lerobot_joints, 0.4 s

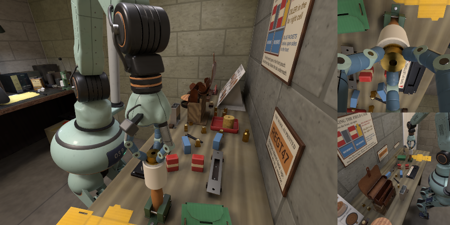R joints 32 7 114 6 51 167, 340 -211 204, 0 0 -100, -93 38 0, 28, tips 0 -22 147, 18 11 147, -20 10 147. Torso joints 246. Base. Camera 482 -467 430, -33 86 -40, 94 35 -3
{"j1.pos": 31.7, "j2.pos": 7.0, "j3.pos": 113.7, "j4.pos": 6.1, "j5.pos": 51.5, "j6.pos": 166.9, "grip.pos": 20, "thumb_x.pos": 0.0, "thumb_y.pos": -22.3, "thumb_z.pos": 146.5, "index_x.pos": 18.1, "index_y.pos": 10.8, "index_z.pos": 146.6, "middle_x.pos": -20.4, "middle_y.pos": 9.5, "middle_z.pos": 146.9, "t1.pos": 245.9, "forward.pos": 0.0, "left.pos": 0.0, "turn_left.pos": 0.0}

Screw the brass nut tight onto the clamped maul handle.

{"j1.pos": 31.7, "j2.pos": 7.0, "j3.pos": 113.6, "j4.pos": 6.1, "j5.pos": 51.5, "j6.pos": 161.2, "grip.pos": 25, "thumb_x.pos": 0.0, "thumb_y.pos": -27.2, "thumb_z.pos": 145.8, "index_x.pos": 22.9, "index_y.pos": 13.5, "index_z.pos": 146.1, "middle_x.pos": -24.2, "middle_y.pos": 12.2, "middle_z.pos": 146.4, "t1.pos": 245.9, "forward.pos": -0.2, "left.pos": -0.2, "turn_left.pos": 0.0}
